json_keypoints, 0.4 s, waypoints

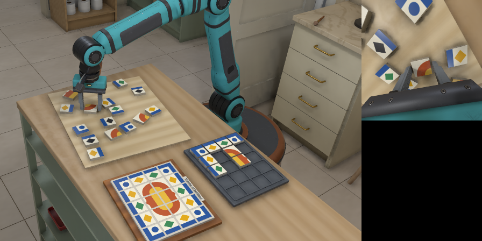R 779 -103 886, 0 0 -100, 72 -70 0, 53. Camera 1524 989 1824, -60 -53 -60, -71 70 9
{"arm": {"points": [778.9, -103.1, 1006.3, 752.6, -77.6, 886.4, 804.7, -128.5, 886.2]}}

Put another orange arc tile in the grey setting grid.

{"arm": {"points": [779.0, -103.1, 1006.1, 759.0, -83.9, 886.2, 798.3, -122.2, 886.1]}}
